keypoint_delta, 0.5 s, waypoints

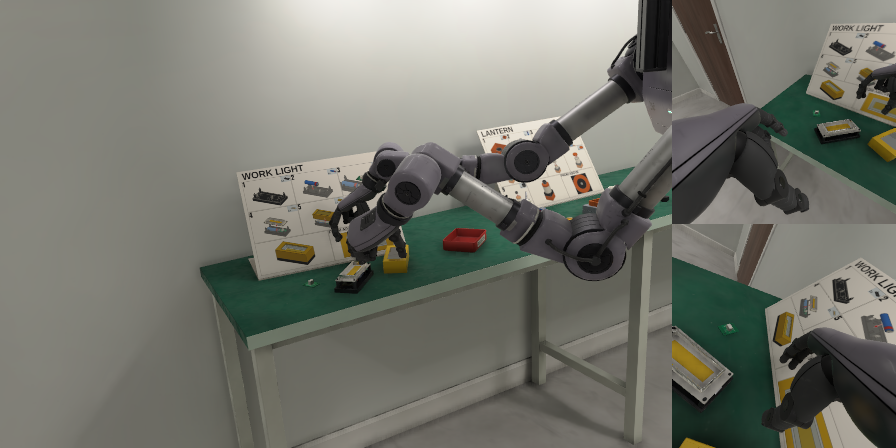R 5 410 1351, -1 100 0, -97 -1 26, 69, tips 15 4 125, 24 89 125, 5 89 125, -11 40 66, -27 38 59. L 44 350 1013, 16 86 49, 97 -5 -24, 58, tips 15 3 124, 25 -95 126, 5 -44 74, -11 -40 66, -27 -38 59. Base. Camera 493, -3 27 96, 99 10 0

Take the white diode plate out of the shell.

R499500497501501500501501500t500500500i500500500m500500500r500500500l500500500 L499500497505499499496500501t500500500i500500500m500500500r500500500l500500500 B500608464
